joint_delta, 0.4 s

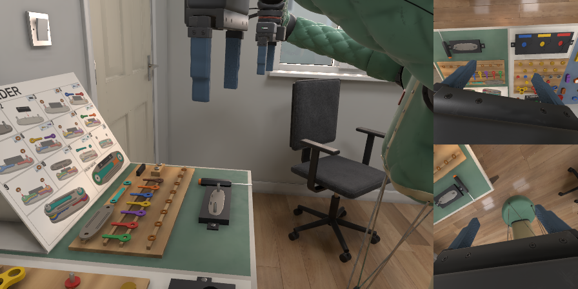R joints 105 22 -79 118 -71 97 -82, 537 85 1114, 0 0 -100, 0 -100 0, 110. L joints -5 88 35 120 104 -116 32, 504 583 1129, 0 0 -100, 0 100 0, 110. Torso joints 564. Base. Camera 359 993 1190, 31 -89 -32, -94 -34 4

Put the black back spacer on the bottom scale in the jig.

L487536482495514543468460 B500500500
